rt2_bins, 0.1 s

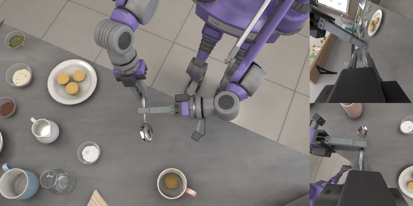R 563 -154 152, 14 32 -94, 39 -89 -24, 10. L 598 -133 139, 39 -89 -24, -41 7 -91, 27. Camera 818 24 951, -30 -16 -94, -43 90 -2

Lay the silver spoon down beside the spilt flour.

0 128 128 128 128 128 128 255 126 132 129 128 128 128 167
